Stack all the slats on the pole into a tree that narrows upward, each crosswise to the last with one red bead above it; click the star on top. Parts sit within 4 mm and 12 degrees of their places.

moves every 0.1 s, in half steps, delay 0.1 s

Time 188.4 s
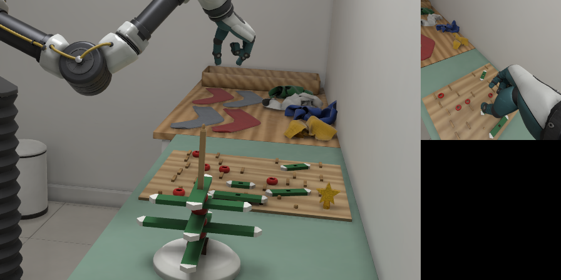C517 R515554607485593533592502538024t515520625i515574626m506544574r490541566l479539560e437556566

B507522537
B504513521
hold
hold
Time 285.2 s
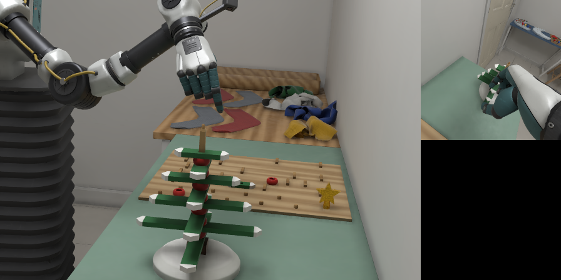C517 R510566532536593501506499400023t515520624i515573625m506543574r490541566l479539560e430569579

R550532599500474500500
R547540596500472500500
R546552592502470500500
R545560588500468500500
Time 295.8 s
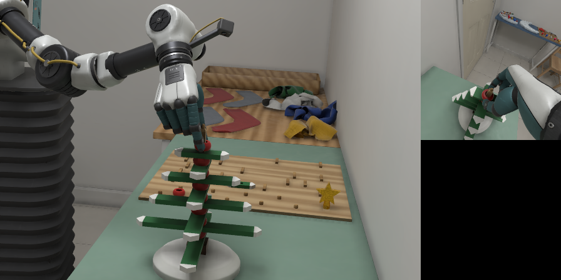C517 R501575493534594496488500401012t515527624i515565625m507545563r489542556l478542551e425559564

hold
hold
Rt502512497i502488496r500501500
Rt501504499i501496499r500501500
Rt500499500i500501500r500499500
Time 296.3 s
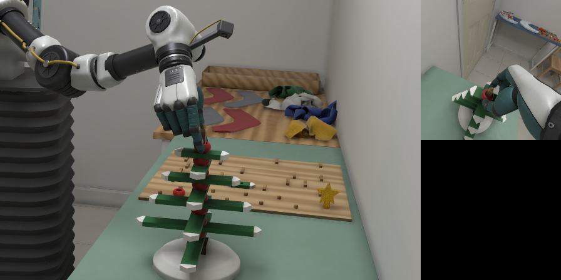C517 R501575493534594496488500401013t515527624i515565625m507545563r490543556l478542551e425559564

Rt500497500i500503500r500499500
Rt500495500i500505500
Rt500494500i500507500m500499505r500499504l501498502
Rt500496500i500505500m500498507l500499503
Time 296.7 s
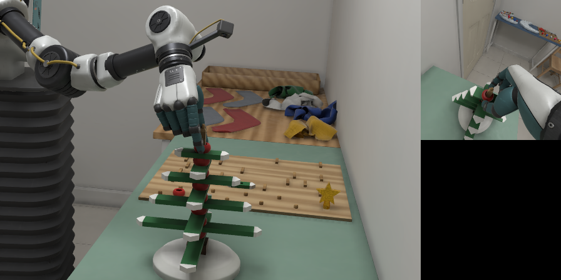C517 R501575493534594496488500401019t515523624i515570625m507545563r490542556l478542551e425559564

Rm500498507r500499507l500499504
Rm500500506l500499503
Rr500500504l501497504
Rm500501503l501498503
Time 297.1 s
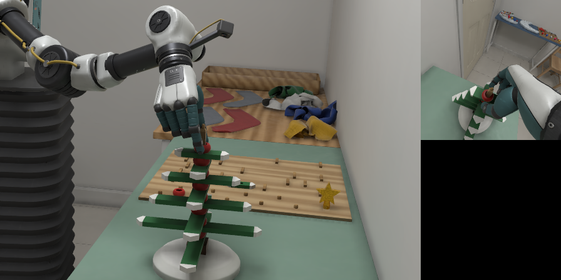C517 R501575493534594496488500401023t515520624i515574625m507543572r490540563l478540556e425559564

Rr500500502
R497494503l501500501
R491482504l500501501
R482468504
R462456505l500501501
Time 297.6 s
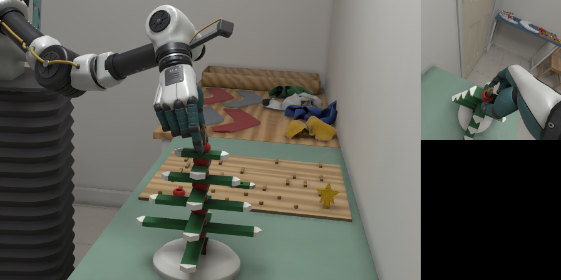C517 R501574493534594496488500401023t515520624i515574625m507544574r490540566l479538558e425559564

R449452510
R451462520
R467480534
R492504555
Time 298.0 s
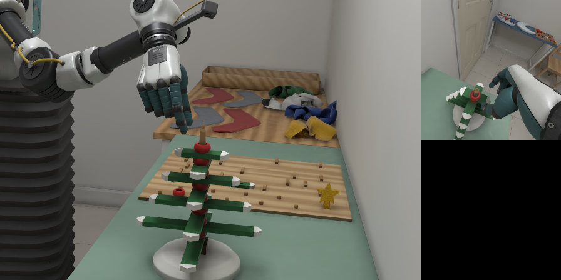C517 R492566494534594495488500401023t515520624i515574625m507544574r490540566l479539559e417561558

R513524575
R526538593
R529542600
R528542604
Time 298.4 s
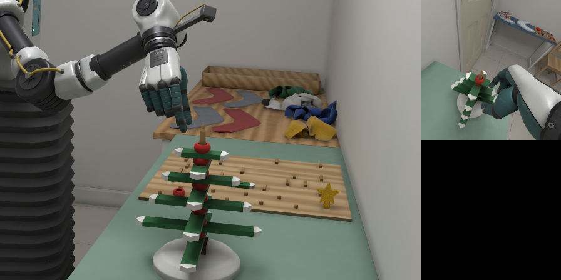C517 R494571508534594496488500401023t515520624i515574625m507544574r490540566l479539559e416568562

R528542604
R530544604
R530544602
R530544602500502500500
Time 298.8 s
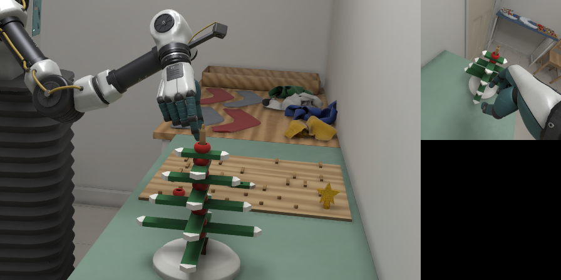C517 R500580529534594496488500401023t515520624i515574625m507544574r490540566l479539559e421578577

R528544604
R530544604
R530544602
R530544602
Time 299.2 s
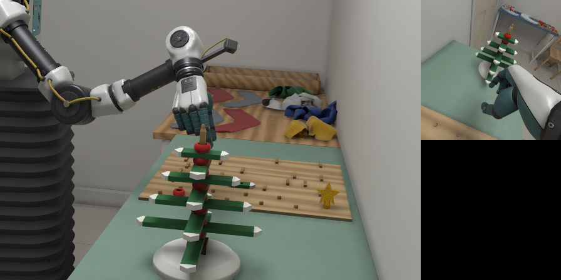C517 R507590550534594495487500401023t515520624i515574625m507544574r490540566l479539559e425584595

R528544604500500502500
R528542604
R530542602
R530544602
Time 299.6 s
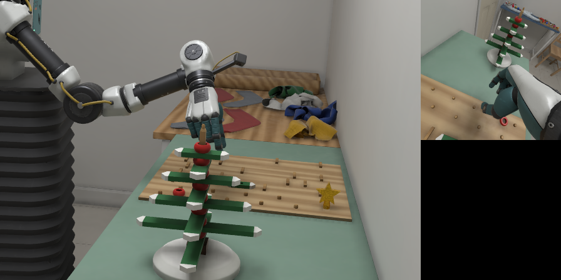C517 R513600571533594495487499401023t515520624i515574625m507544574r490540566l479539559e427586612

R529544600
R527542598
R526538595
R519528572
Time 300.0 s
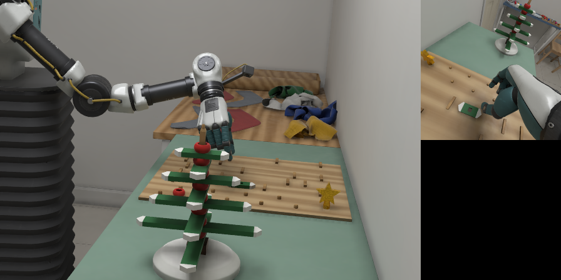C517 R519609591533594495487500401023t515520624i515574625m507544574r490540566l479539559e429584626

R511518547
R505508521
hold
hold
